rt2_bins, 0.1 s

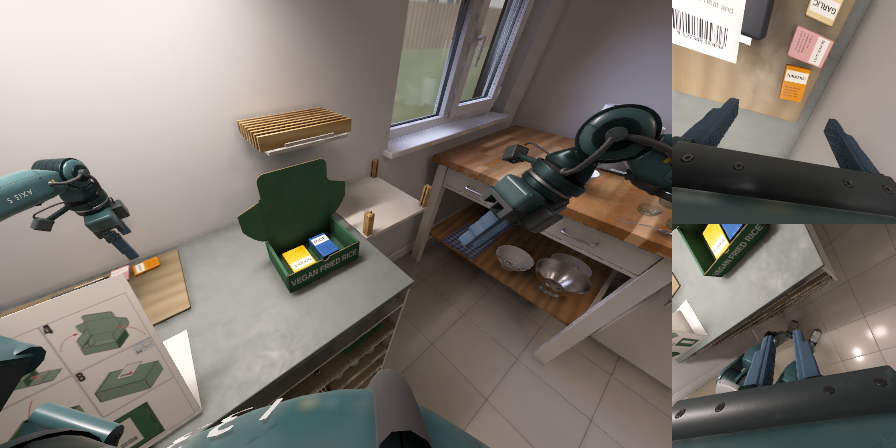R 452 -164 276, 1 41 -91, 46 -81 -36, 22. L 431 649 133, 8 2 -100, 60 80 7, 103. Base. Head 12 40. Camera 113 17 558, 75 16 -64, 20 -98 0

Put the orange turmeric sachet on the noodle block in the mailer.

0 128 128 128 128 128 128 203 129 129 128 128 128 128 16 128 128 128 128 128
